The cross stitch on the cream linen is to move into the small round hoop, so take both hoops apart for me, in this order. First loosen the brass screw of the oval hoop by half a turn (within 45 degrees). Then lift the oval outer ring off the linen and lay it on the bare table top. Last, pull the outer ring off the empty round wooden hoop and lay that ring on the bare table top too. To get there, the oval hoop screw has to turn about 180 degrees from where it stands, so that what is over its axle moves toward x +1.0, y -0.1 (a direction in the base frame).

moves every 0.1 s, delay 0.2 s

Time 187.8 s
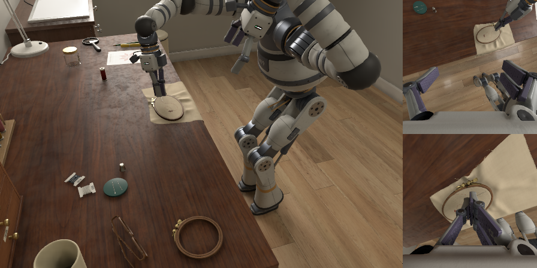C538 R460646496512598484536511593000e481587567 L519588446460590517500481598120e587581413

R510499493503518502500
R510499493504519502500
R510500492504519502500
R509499492503518502500
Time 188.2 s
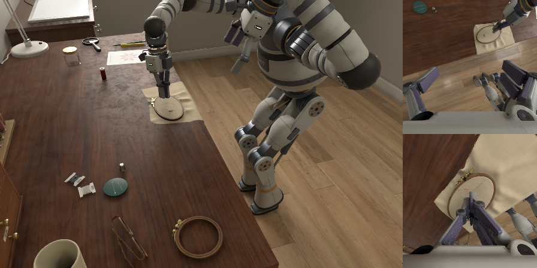C538 R464646493505599486558509581000e482584566 L519589446460590517500481598120e587581413

R509499492503518502500
R509499493503518502500
R510499493503518503500
R510500493503519503500
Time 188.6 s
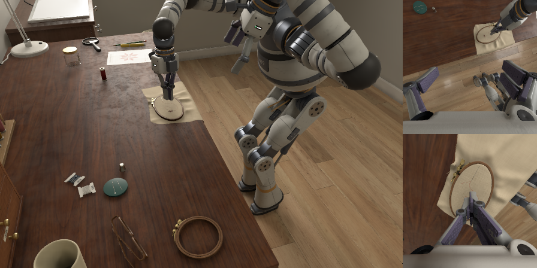C538 R468645490499600490577507563000e484580561 L519589446460590517500481598120e587581413

R509499493503518502500
R506500495502511501500
hold
hold
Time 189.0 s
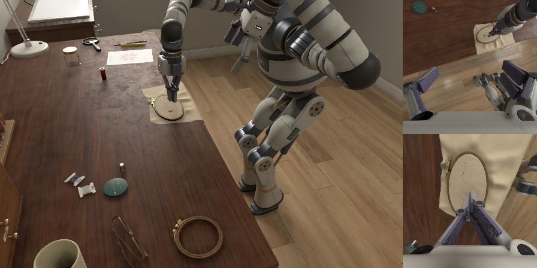C538 R472645487493600496591508542000e488578556 L519589446460590517500481598120e587581413

R500500500500500500500
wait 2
R500502500500500500540
R500505500500500500540
R501506500500500499540
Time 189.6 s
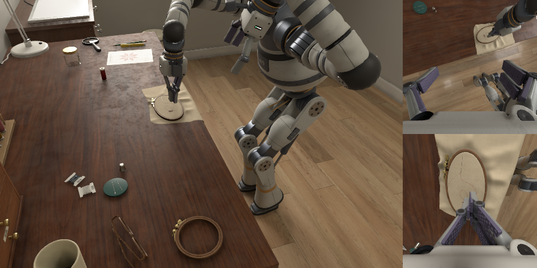C538 R472645487492600497592508538000e489578555 L519589446460590517500481598120e587582413

R501506499500500499540
R500506499500500500540
R500506499500500500540
R500506499500500500536
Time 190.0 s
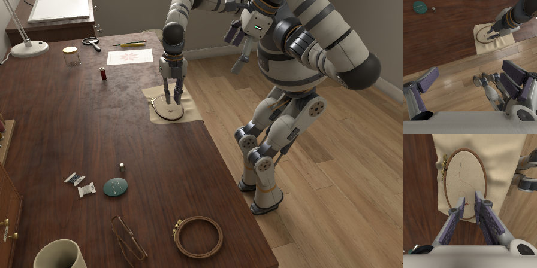C538 R473647487493600497592507538033e488579554 L519589446460590517500481598120e587582413

R500506499
R501506500
R501507500
R500509500
